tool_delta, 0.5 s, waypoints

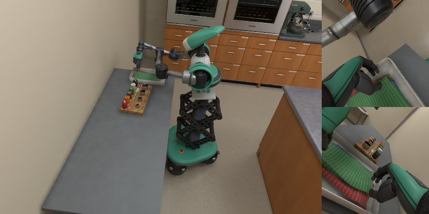R -133 1105 1976, -8 98 -21, -10 -21 -97, 24, tips 15 27 124, 24 66 125, 6 66 125, -10 41 66, -21 39 59. L 60 1107 1958, -7 97 -21, -9 -22 -97, 25, tips 15 -27 125, 24 -67 125, 6 -66 125, -10 -40 66, -22 -39 59. Base. Camera 1190, 4 62 78, 100 -7 0

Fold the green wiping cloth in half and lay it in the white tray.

R498518464508500500501t500500500i500500500m500500499r500500500l500500499 L498519459508500500499t500501500i500500500m500499500r500500500l501500499 B500500500
